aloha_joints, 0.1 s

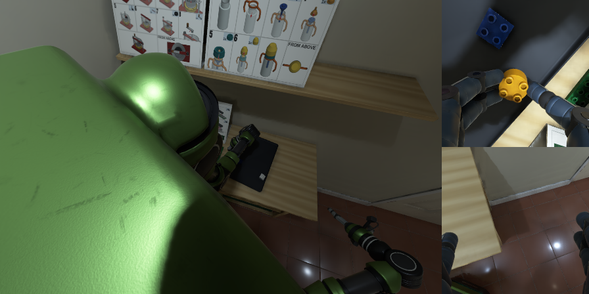R joints 12 6 98 49 -97 45, 598 -200 1054, 62 19 -76, 43 -89 13, 126, tips 0 -75 146, 12 74 147, -12 74 147. L joints 23 8 78 -33 -109 -58, 416 425 908, 0 0 -100, -86 50 0, 24, tips 0 20 145, 12 -21 146, -12 -20 146. Torso joints 815. Base. Head 58 59. Camera 70 58 1805, 27 43 -86, 85 -53 0
[0.402, 0.139, 1.369, -0.579, -1.911, -1.012, 0.19, 0.000, 0.020, 0.145, 0.012, -0.021, 0.146, -0.012, -0.020, 0.146, 0.208, 0.098, 1.717, 0.850, -1.685, 0.777, 1.00, 0.000, -0.075, 0.146, 0.012, 0.074, 0.147, -0.012, 0.074, 0.147, 0.815, 0.000, 0.000, 0.000, 1.017, 1.033]

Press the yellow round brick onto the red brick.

[0.420, 0.137, 1.388, -0.594, -1.916, -1.044, 0.07, 0.000, 0.012, 0.142, 0.012, -0.012, 0.143, -0.012, -0.013, 0.144, 0.208, 0.098, 1.717, 0.850, -1.685, 0.777, 1.00, 0.000, -0.075, 0.146, 0.012, 0.074, 0.147, -0.012, 0.074, 0.147, 0.815, 0.000, 0.000, 0.000, 1.016, 1.034]
